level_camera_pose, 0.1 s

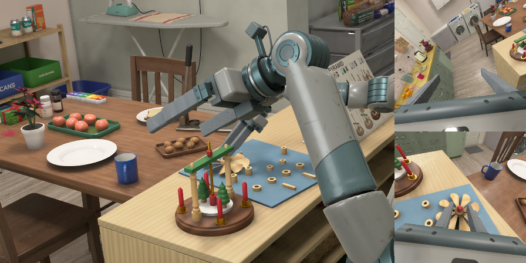R 23 812 1992, -68 71 -17, -25 0 97, 41. L -60 385 1077, -76 52 40, 61 36 70, 128. Base. Camera 876, -3 35 94, 100 9 0
R506703748432571483475500597041 L485596519424552540561536570128 B500500500

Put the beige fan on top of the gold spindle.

R505704748431571483475500597041
